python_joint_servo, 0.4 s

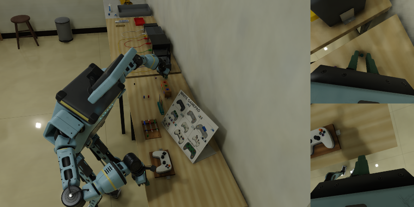R joints 86 51 -60 117 -115 85 29, 512 -215 124, 31 17 -93, 49 -87 0, 0. L joints 133 94 -148 40 -67 39 25, 193 933 21, 9 42 -90, 98 -18 2, 23. Torso joints 407. Base. Camera 834 -958 1364, -28 72 -64, 93 38 2
right.servo_j([1.503, 0.891, -1.042, 2.042, -2.003, 1.485, 0.509])
right.gripper.move(0.000)
left.servo_j([2.314, 1.646, -2.581, 0.704, -1.175, 0.683, 0.444])
left.gripper.move(0.023)
torso.move(0.407)
base.move(0.000, 0.000, 0.000)

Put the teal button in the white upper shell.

left.gripper.move(0.007)
